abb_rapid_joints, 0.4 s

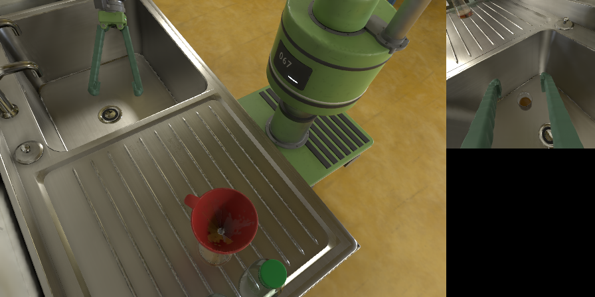R joints 43 68 78 55 62 -143, 663 -232 889, 37 65 -67, 87 -50 0, 104. Torso joints 99. Camera 806 417 1602, -37 -38 -85, -82 56 11
MoveAbsJ [42.7,68.3,78.2,55.0,62.3,-142.6], vmax, fine, tool0;
g_MoveTo 103.6;
Set_torso [98.6];

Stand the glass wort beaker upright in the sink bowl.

Stop;
